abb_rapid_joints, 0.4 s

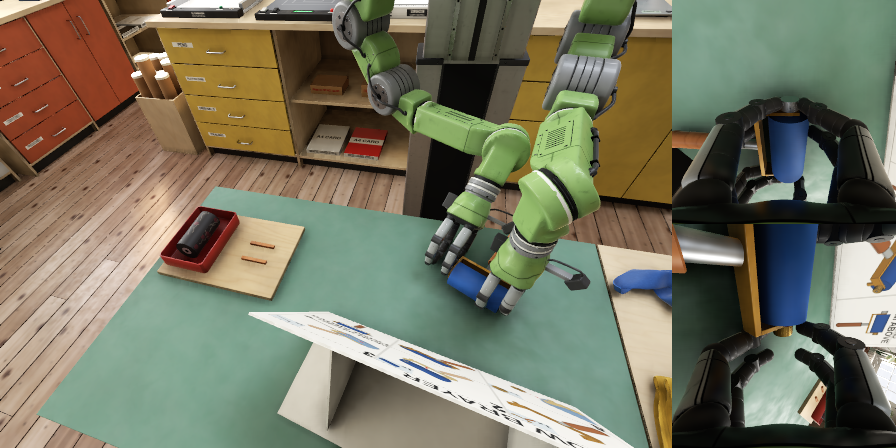R joints -49 -36 67 64 -12 -104 109, 450 -44 30, 61 -37 -70, 63 -32 71, 27, tips 18 -21 146, 18 21 147, -18 21 146, -18 -21 147. L joints -17 -10 81 24 140 117 -55, 510 65 34, 0 0 -100, 84 -54 0, 15, tips 19 21 146, 18 -9 146, -18 -40 146, -18 36 146. Torso joints 671. Base. Camera 884 -123 603, -65 -20 -73, -21 97 -8
T_ROB_R: MoveAbsJ [-48.8,-35.8,67.0,63.9,-12.0,-104.3,109.2], vmax, fine, tool0;
T_ROB_R: g_MoveTo 26.6;
T_ROB_R: Set_thumb [18.3,-21.3,146.5];
T_ROB_R: Set_index [18.4,21.3,146.9];
T_ROB_R: Set_middle [-18.4,20.6,146.2];
T_ROB_R: Set_ring [-18.4,-21.0,146.6];
T_ROB_L: MoveAbsJ [-17.2,-10.1,81.4,24.4,140.5,117.5,-54.8], vmax, fine, tool0;
T_ROB_L: g_MoveTo 14.9;
T_ROB_L: Set_thumb [18.8,21.5,145.8];
T_ROB_L: Set_index [18.4,-9.4,146.2];
T_ROB_L: Set_middle [-18.4,-39.5,146.1];
T_ROB_L: Set_ring [-18.4,35.8,146.4];
Set_torso [670.9];
Set_base [0.0,0.0,0.0];

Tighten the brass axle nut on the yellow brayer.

T_ROB_R: MoveAbsJ [-48.8,-35.8,67.0,63.9,-11.9,-104.3,109.1], vmax, fine, tool0;
T_ROB_R: g_MoveTo 15.7;
T_ROB_R: Set_thumb [18.3,-16.3,146.5];
T_ROB_R: Set_index [18.4,15.3,146.9];
T_ROB_R: Set_middle [-18.4,16.6,146.2];
T_ROB_R: Set_ring [-18.4,-16.0,146.6];
T_ROB_L: MoveAbsJ [-17.2,-9.9,81.2,24.2,140.5,117.4,-54.9], vmax, fine, tool0;
T_ROB_L: g_MoveTo 0.3;
T_ROB_L: Set_thumb [18.7,9.3,141.6];
T_ROB_L: Set_index [18.4,9.0,137.7];
T_ROB_L: Set_middle [-18.4,-21.3,143.1];
T_ROB_L: Set_ring [-18.4,15.5,142.3];
